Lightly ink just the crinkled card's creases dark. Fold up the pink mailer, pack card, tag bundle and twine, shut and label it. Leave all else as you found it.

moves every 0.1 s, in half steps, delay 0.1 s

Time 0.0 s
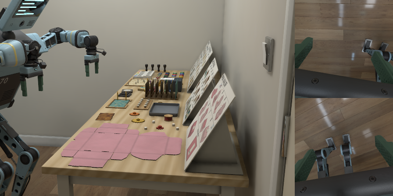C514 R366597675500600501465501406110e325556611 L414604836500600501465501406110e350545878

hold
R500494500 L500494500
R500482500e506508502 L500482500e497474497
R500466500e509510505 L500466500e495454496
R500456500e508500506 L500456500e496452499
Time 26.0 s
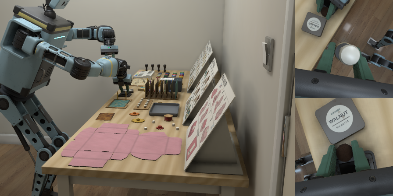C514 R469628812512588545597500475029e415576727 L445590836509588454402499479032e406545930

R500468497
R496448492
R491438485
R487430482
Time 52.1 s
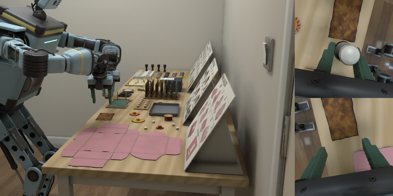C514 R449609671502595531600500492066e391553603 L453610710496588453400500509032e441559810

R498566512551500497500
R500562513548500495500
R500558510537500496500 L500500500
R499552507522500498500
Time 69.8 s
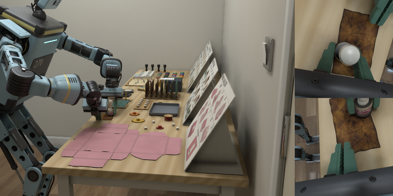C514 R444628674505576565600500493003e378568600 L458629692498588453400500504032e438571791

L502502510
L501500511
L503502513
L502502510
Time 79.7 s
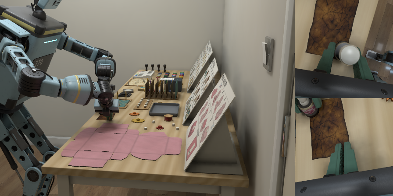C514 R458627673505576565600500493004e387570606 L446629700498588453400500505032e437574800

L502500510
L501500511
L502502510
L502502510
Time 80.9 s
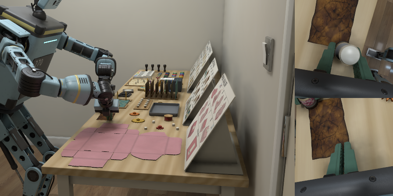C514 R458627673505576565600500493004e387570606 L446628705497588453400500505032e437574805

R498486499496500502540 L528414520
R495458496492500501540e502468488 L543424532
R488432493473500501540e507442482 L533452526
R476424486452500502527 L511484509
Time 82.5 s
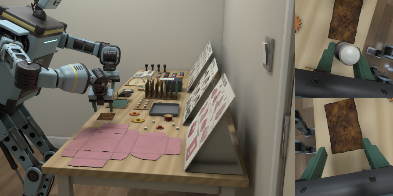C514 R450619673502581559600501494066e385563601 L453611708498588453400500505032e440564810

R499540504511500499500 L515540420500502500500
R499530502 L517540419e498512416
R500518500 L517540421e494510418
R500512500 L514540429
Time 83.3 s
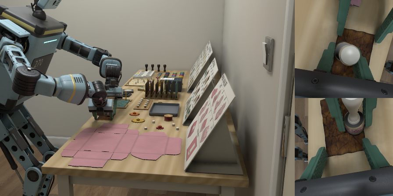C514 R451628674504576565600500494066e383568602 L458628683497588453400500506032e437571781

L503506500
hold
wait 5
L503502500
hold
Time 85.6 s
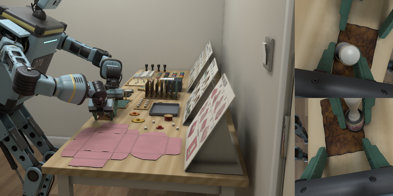C514 R451628674504576565600500494066e383568602 L459629685497588453400500506032e437572783

L502502507
L502502507
L502502507
L502502507
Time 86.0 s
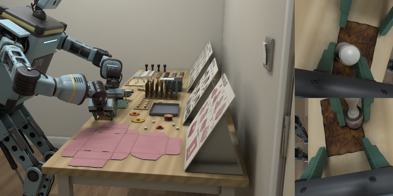C514 R451628674504576565600500494066e383568602 L459629687497588453400500506032e437572784

L501502506
L501500506500502500500
L502502507
L502502507
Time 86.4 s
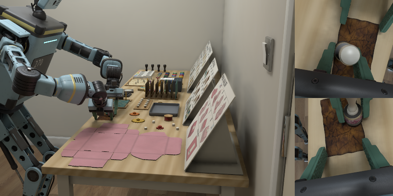C514 R451628674504576565600500494066e383568602 L459629688497588453400500507032e437572786

L502500507
L502500507
L502502504
L502502504
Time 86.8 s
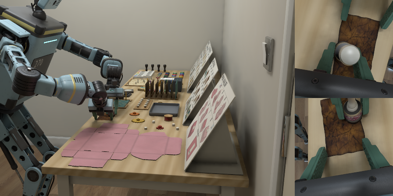C514 R451628674504576565600500494066e383568602 L459629690497588453400500507032e438572787

hold
hold
hold
hold
L497484507
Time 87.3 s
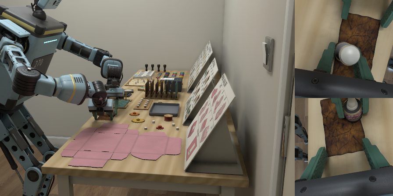C514 R451628674504576565600500494066e383568602 L459629690497588453400500507032e438573788

L491468518
R498502499 L480476541
R498496499 L472492557
R497494500 L480500541
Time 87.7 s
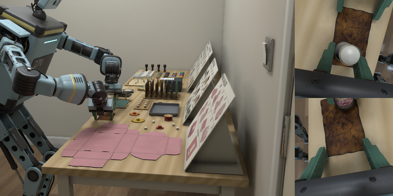C514 R451627674503576565600500494066e383568602 L456624696497588453400500507032e439571794

R494498501 L492500514
R494506501
R497510500 L500504500
R500510500 L500514503
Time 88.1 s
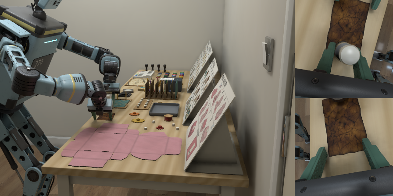C514 R450628674503576564600500494066e383568602 L454624700497588453400500507032e438572800

R500512500 L500526503
L500524500
R497512500 L500514500
R497512500
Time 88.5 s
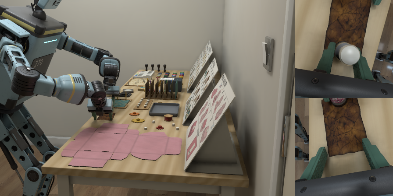C514 R450628674504576565600499494065e383569602 L453628700497588453400500507032e437574800

hold
L501500498
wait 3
R500500500
R500490500
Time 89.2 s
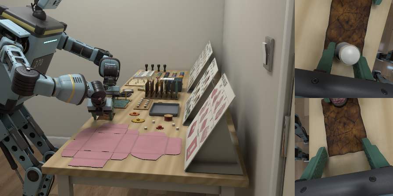C514 R450628674504576565600499494066e382569602 L453629700497588453400500507032e437574800

R506490499
R508498499
R506508499
R502512501
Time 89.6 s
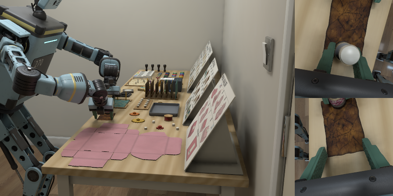C514 R451627674503576564600501494066e383568602 L454629700497588453400500507032e437574800

R500512500
R500512500
hold
R497512500
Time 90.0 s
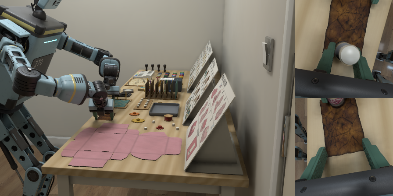C514 R451628674504576565600500494066e384569603 L453629700497588453400500507032e437574800

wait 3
L500502500
hold
L497500500
hold
L497502500
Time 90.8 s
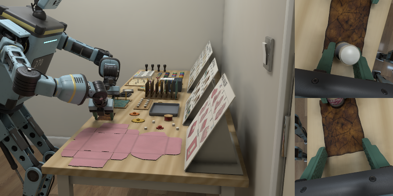C514 R451628674504576565600500494066e383569603 L453629700497588453400500507032e437574800

L496502499
L494500501
L494500501
L496502499
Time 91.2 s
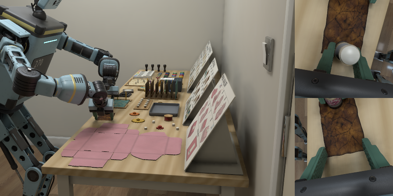C514 R451628674504576565600500494066e383569603 L452629700497588453400500507032e437574800

L496502499
L493500499
L492500501
L494502501
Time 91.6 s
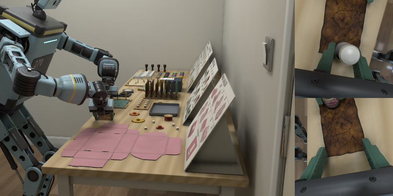C514 R451628674504576565600500494066e383569603 L450629700497588453400500507032e437575801

L494502501
L493500499
L493500499
L494500501
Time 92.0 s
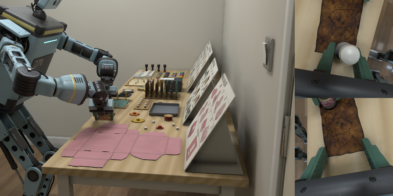C514 R451628674504576565600500494066e383569603 L449629700497588453400500507032e437575801

L494502501
L494502501
L494500501
L494500501
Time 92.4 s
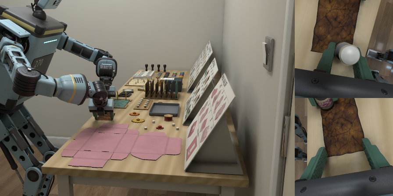C514 R451628674504576565600500494066e383569603 L447629701497588453400500507032e437575801

L494500498
L493502499
L494502501
L494500501
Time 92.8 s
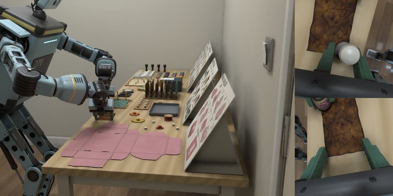C514 R451628674504576565600500494066e383569603 L446629701497588453400500507032e436575801

L494500501
hold
hold
hold
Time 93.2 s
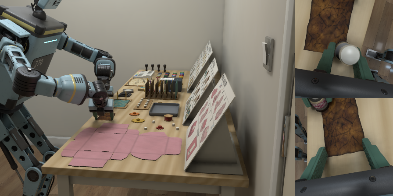C514 R451628674504576565600500494066e383569603 L445629701497588453400500507032e436576802

L501474498
R500508500 L503446503
R498486499e505484497 L514438514
R500460497492500501500 L527444527
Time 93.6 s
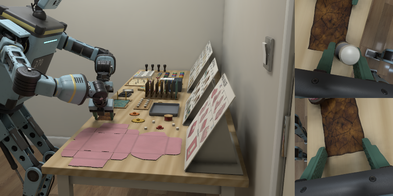C514 R451627674503576565600501495066e384568602 L446620702497588453400500507032e438571803

R502436491473500501500 L537448537
R501428483453500504500 L539454541
R502424478443500503500 L524472527
R502428478443500503500 L508492509
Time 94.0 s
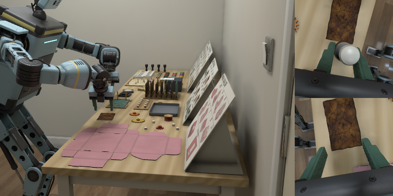C514 R451612671502592540600500495066e389556602 L453610709497588453400500507032e439566810

R501456486465500502500
R501484493487500500500
R500500497
L500500500
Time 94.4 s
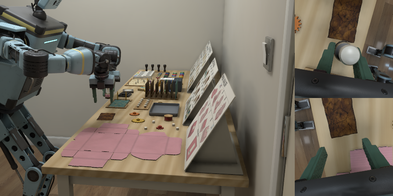C514 R451606669501597524600500494066e393552604 L453610709497588453400500507032e439566810

hold
hold
R499502502
hold
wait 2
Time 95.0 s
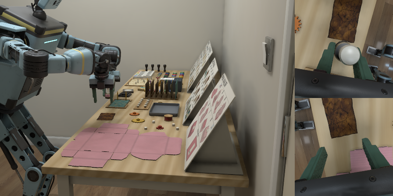C514 R451606669501597524600500494066e393552604 L453610710497588453400500507032e439566810

R494466488493500502500 L499468517500498500500
R486434476486502502500 L497438539500496500500
R467434486484504500500e493458489 L494442565500492500500e494464562
R446458503483506502500 L492468583502488501500
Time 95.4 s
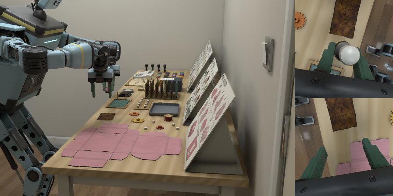C514 R449597666501598518600500493066e393548603 L453602715498588453400500504032e439563814

R428472516483506502500 L492478596500486500500
R419478524485506503500 L493480602500488500500
R415480526485508503500 L491478603499488502500
R420484526486506502500e509482508 L491480603500486503500
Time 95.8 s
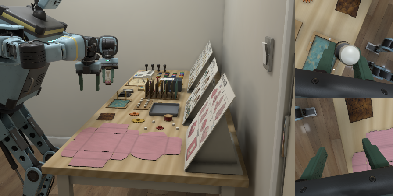C514 R432591670500600506599500489066e391543602 L451597736503588453400500494032e433559833

R451490517492504501500 L494480603502486501500
R482496506 L494480603502488501500e434468585
L491480603500488500500
L492482596500488500500
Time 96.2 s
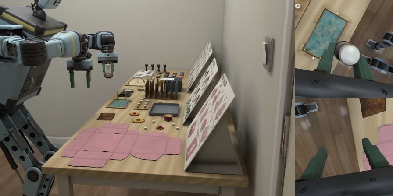C514 R424590672500600500599500486066e392541602 L448591762508588453401500483032e415552858

L494490559502492501500
L499496520
hold
L503500497500500500500
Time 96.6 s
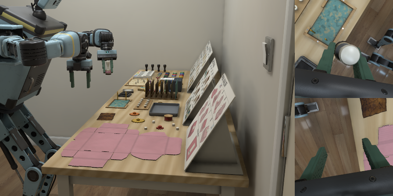C514 R423590672500600500599500486066e392541602 L447590770509588454402500479032e409550863

R500500500
B502505500
B505513500
B507520500
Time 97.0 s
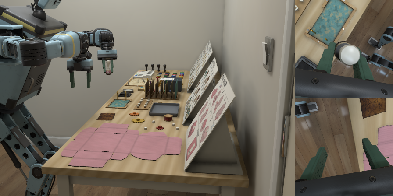C514 R424590673500600501599500486066e393541603 L448590770510589455402500479032e409550863

B508522500
B507519500
B503510500
R498500496500500500500
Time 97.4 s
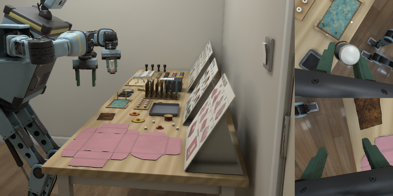C514 R429590682499600500599501486066e397541611 L453590779509588454402500479032e414550871

R497500495
hold
hold
hold
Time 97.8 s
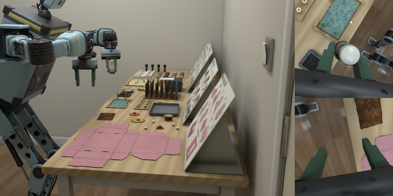C514 R428590681500600500599501486066e397541612 L452590779510588454402500479032e414550872

hold
hold
L535506533500482500500
L569514568500466500500
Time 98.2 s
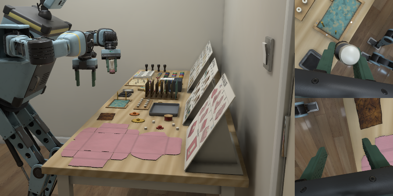C514 R428590681500600500599500486066e397541612 L453590779510588454402500478032e414550872

L582516584500460500500
L580516582500458500500
L580516582500458500500
L580516582501458498500
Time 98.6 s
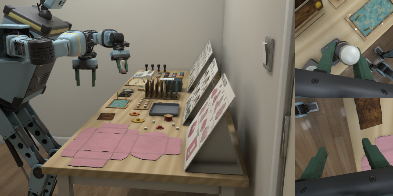C514 R428590681500600500599500486066e397541612 L470593797523588459414499449032e407549876

L580516582501460498500
L580516582501460498500
L580516582500458500500e504498498
L577514583500458500500
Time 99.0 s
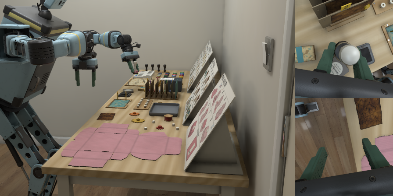C514 R428590681500600500599500486066e397541612 L488597816534589469433500426032e406550877

L577514583501460498500
L579516581501460498500
L580516582501458498500
L577518580501460498500
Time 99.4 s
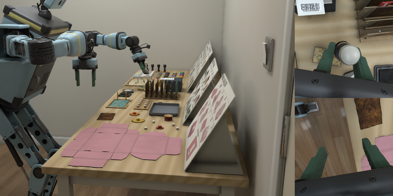C514 R428590681500600500599500486066e397541612 L504600834542588481459500409032e410551874

L566528571501462498500
L553544558500468500500
L535570536500482500500e524520476
L517588517501494498500e515524481
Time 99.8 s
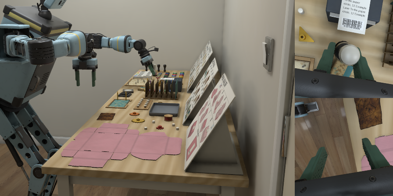C514 R428590681500600500599500486066e397541612 L517608849546588492484499401032e417554869

L505586504
L500574497
L500552497500500500500
L500530497
